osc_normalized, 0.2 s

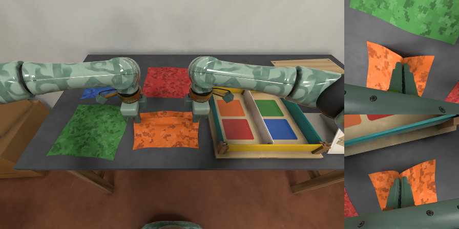R 492 -89 71, 0 -1 -100, -100 -1 0, 2. L 489 129 70, 0 0 -100, 100 1 0, 2. Base. Head 0 52. Camera 161 0 517, 62 0 -79, 0 -100 0

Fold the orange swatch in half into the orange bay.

[0.000, -0.001, 0.153, 0.000, 0.000, 0.000, 0.98, -0.003, 0.000, 0.153, 0.000, 0.000, 0.000, 0.97, 0.000, 0.000, 0.000, 0.000, 0.000]
